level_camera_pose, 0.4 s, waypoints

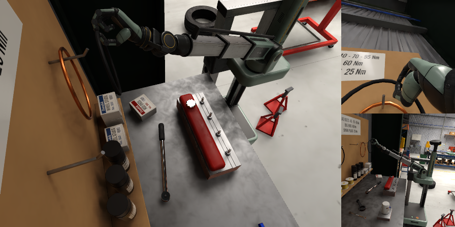R -200 324 461, -79 -1 -61, -27 -90 36, 0, tips 18 36 106, 19 55 108, 7 45 63, -10 43 56. Camera 1011, 1 84 54, 100 -2 0
R450581365421499439473410536000t500500500i500500500m500500500r500500500

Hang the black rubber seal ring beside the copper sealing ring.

R435582360420498440477409533000t502520486i504482487
